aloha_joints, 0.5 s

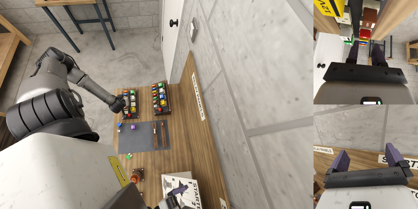R joints -59 -1 -19 135 12 39 138, 196 -156 393, 92 -11 38, -19 -97 17, 94. L joints -7 69 -63 112 -4 -71 139, 190 471 95, 26 50 -83, -88 48 2, 35. Torso joints 586. Base. Head 56 69. Camera 191 47 907, 20 30 -93, 83 -56 0
[-0.130, 1.203, -1.097, 1.963, -0.073, -1.240, 2.424, 0.37, -1.029, -0.023, -0.337, 2.357, 0.215, 0.683, 2.408, 1.00, 0.586, 0.000, 0.000, 0.000, 0.982, 1.200]

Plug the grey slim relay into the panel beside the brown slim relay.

[-0.126, 1.307, -1.125, 2.095, 0.349, -0.965, 2.189, 0.37, -1.029, -0.024, -0.337, 2.357, 0.215, 0.683, 2.408, 1.00, 0.586, 0.000, 0.000, 0.000, 0.980, 1.200]
